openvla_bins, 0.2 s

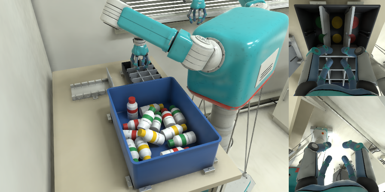R 303 -438 1362, 3 80 60, 99 -12 11, 42, tips 0 -28 123, 27 0 123, 0 28 123, -28 0 123. L -21 -158 1232, 0 81 59, 45 -53 72, 35, tips 0 24 122, 23 0 122, 0 -24 122, -23 0 121. Base. Camera 693, -1 -80 -60

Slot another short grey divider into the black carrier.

128 128 128 128 128 128 85 128 128 128 128 128 128 128 128 128 128 128 128 128 121 122 128 128 128 108 128 128 128 130 128 128 128 127 128 126 128 128 128 128 128
